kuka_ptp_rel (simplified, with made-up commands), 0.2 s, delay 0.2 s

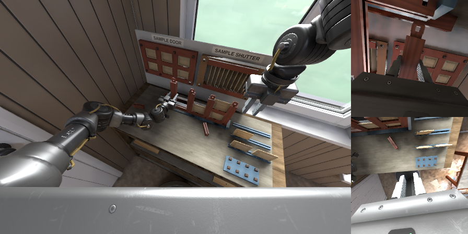R joints 136 40 -114 137 -70 29 21, 378 -260 390, 0 0 -100, -29 -96 0, 22. L joints 64 13 -120 70 44 -35 77, 710 13 151, 90 -42 -10, 43 90 1, 39. Torso joints 762. Base. Head 0 54. Camera 123 0 708, 58 0 -81, 0 -100 0

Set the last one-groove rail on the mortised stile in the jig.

L: PTP_REL {A1 -0.10, A2 -0.07, A3 0.02, A4 -0.24, A5 -0.03, A6 0.12, A7 0.08}
L: GRIP(29.7)
